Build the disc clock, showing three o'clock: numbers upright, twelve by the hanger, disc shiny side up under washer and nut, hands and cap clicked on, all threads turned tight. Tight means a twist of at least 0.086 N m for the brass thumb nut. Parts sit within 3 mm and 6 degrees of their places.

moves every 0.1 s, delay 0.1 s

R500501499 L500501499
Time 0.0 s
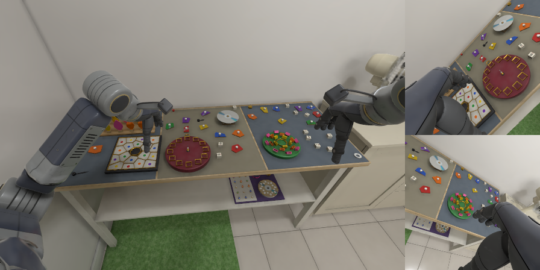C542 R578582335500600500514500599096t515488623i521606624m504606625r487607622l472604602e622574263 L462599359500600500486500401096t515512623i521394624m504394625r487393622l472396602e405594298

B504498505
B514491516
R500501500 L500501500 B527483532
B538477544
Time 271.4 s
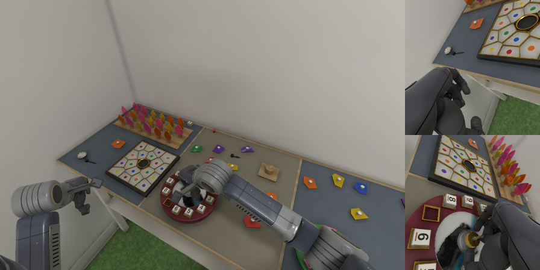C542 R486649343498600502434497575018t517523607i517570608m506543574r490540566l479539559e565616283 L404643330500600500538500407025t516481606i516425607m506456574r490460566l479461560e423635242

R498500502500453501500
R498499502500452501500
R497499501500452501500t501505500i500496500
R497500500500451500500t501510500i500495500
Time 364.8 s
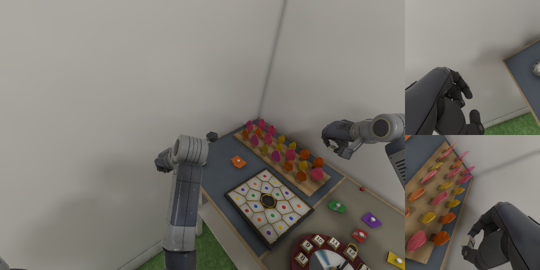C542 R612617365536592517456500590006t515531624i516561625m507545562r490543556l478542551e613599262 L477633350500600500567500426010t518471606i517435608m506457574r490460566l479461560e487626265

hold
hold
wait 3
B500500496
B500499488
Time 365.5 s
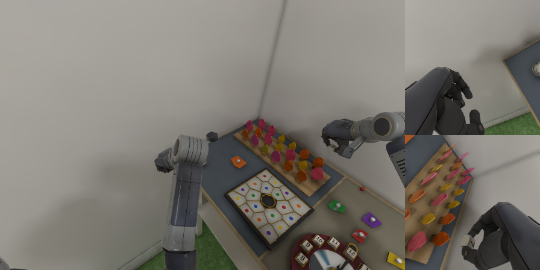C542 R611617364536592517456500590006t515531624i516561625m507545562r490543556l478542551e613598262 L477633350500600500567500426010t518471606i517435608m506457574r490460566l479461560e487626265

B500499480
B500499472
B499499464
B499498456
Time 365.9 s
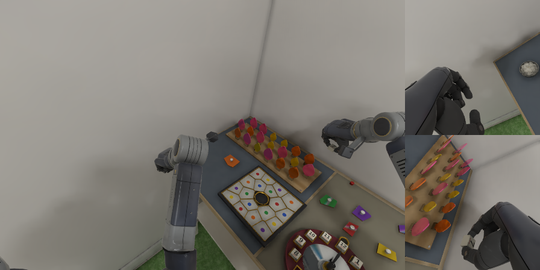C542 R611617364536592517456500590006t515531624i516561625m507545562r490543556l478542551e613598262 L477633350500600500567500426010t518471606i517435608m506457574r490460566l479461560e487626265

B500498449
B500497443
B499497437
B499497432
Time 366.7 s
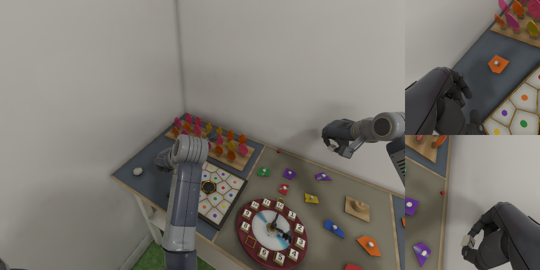C542 R611617364535592517456500590006t515531624i516561625m507545562r490543556l478542551e613598262 L477633350500600500567500426010t518471606i517435608m506457574r490460566l479461560e487626265

B499496418
B499496418
B499496419
B499497420
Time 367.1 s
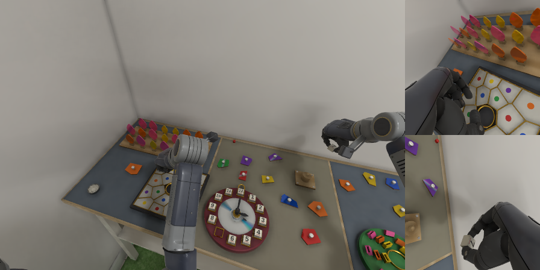C542 R611617364535592517456500590006t515531624i516561625m507545562r490543556l478542551e613598262 L477633350500600500567500426010t518471606i517435608m506457574r490460566l479461560e487626265

B499497422
B499497425
B500497430
B500497434
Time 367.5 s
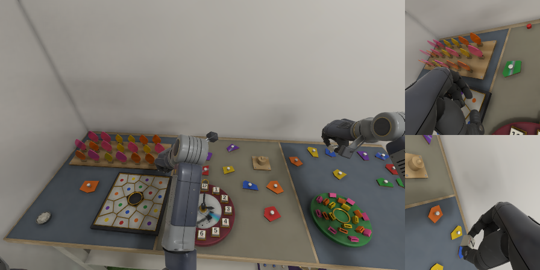C542 R611617364535592517456500590006t515531624i516561625m507545562r490543556l478542551e613598262 L477633350500600500567500426010t518471606i517435608m506457574r490460566l479461560e487626265

B499497439
B499498446
B500498453
B500498459
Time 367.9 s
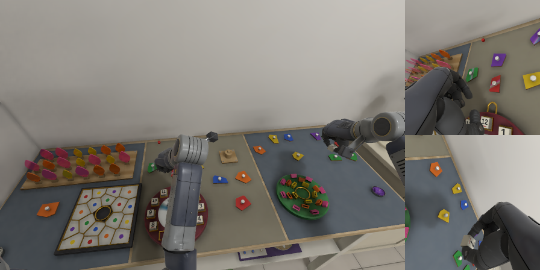C542 R611617364535592517456500590006t515531624i516561625m507545562r490543556l478542551e613598262 L477633350500600500567500426010t518471606i517435608m506457574r490460566l479461560e486626265

B500498467
B500499475
B500500483
Rt503514496 B499500491
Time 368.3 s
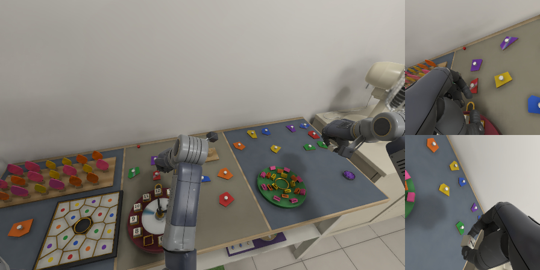C542 R611617364535592517456500590006t515531624i516561625m507545562r490543556l478542551e613598262 L477633350500600500567500426010t518471606i517435608m506457574r490460566l479461560e486626265

hold
hold
hold
hold
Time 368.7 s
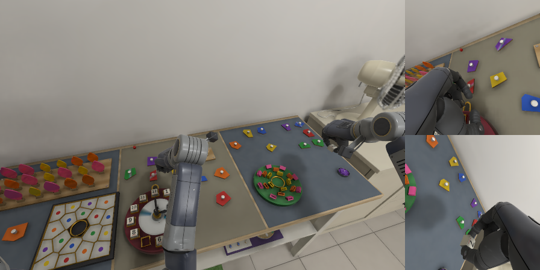C542 R611617364535592517456500590007t516531624i516560625m507545562r490543556l478542551e613598262 L477633350500600500567500426010t518471606i517435608m506457574r490460566l479461560e487626265

hold
L501499501501500499500
L503496505502500498500e501497507
L506494509503500497500e500497510
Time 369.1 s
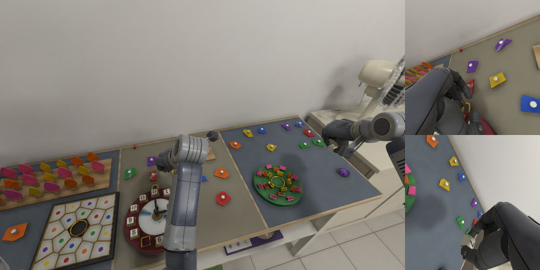C542 R611617364536592517456500590007t517531624i516560625m507545562r490543556l478542551e613598262 L478632350501600501567500426010t518471606i517435608m506457574r490460566l479461560e487626265

L509491512505500496500e500496512
L512487515506500495500e499496515
L513484518507500494500e498495518
Rt500514496 L514482520508501493500e496494520
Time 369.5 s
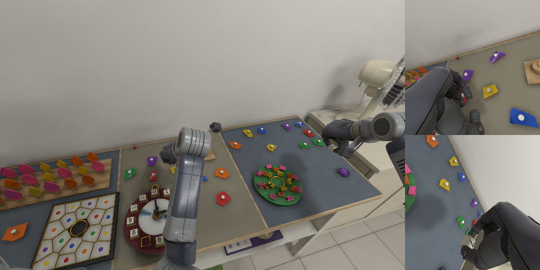C542 R611617364535592517456500590007t517531624i516560625m507545562r490543556l478542551e613598262 L482627357507599508567501426010t518471606i517435608m506457574r490460566l479461560e486625270

L515480522509501492500e494493522
L515478523509500492500e492492524
L514476523509500493500e489492526
L512475524509500493500e486491528
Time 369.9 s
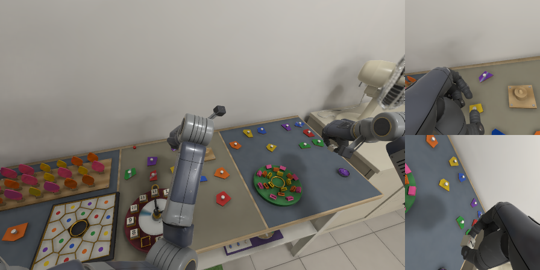C542 R611617364536592517456500590007t516531624i516560625m507545562r490543556l478542551e613598262 L490618367518596521567504426010t518471606i517435608m506457574r490460566l479461560e483623278

L510477524509500493500e483490529
L508479524508500494500e480489529
L504481523508499495500e476488529
L500485521507498496500e472488528
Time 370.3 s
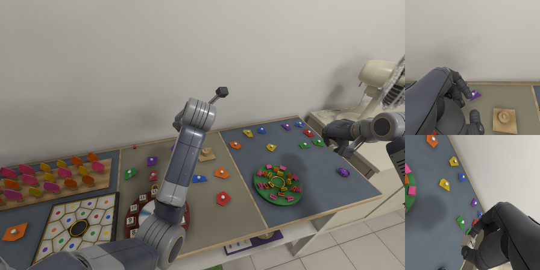C542 R611617364535592517456500590007t516531624i516560625m507545562r490543556l478542551e613598262 L495608379526591532567507427010t518471606i517435608m506457574r490460566l479461560e475619290

L495490520505498497500e470487526
L490495520503497498500e467485524
L484501518502496498500e464484522
L477507516500495499500e461485519
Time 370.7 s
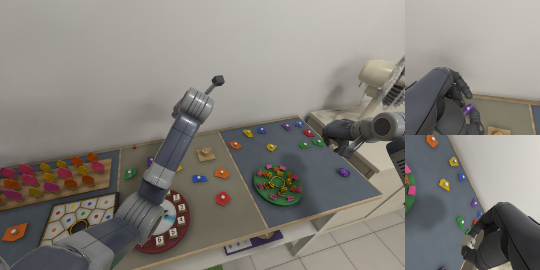C542 R611617364535592517456500590007t516531624i516560625m507545562r490543556l478542551e613598262 L492604388527588539571509430010t518471606i517435608m506457574r490460566l479461560e462614301

L471511514499494500500e460484516
L465515513498492501500e459483512
L459520510497491501500e459482509
L454524507496490502500e460483505
